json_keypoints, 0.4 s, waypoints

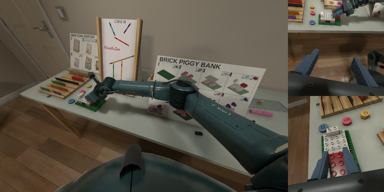R 538 263 57, 36 71 -60, 89 -45 -1, 30. L 229 471 223, 59 -49 -64, -64 -76 -1, 73. Base. Head -5 43. Camera 112 -7 438, 73 -6 -68, -9 -100 0
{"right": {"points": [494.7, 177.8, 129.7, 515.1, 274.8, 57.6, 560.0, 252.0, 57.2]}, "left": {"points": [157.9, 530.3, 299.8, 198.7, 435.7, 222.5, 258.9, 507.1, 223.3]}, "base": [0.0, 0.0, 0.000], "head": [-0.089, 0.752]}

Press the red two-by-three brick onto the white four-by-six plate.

{"right": {"points": [494.7, 177.8, 126.3, 528.7, 267.9, 54.1, 546.5, 258.9, 53.9]}, "left": {"points": [157.8, 530.4, 299.8, 198.6, 435.7, 222.5, 258.8, 507.1, 223.3]}, "base": [0.1, 0.0, 0.000]}
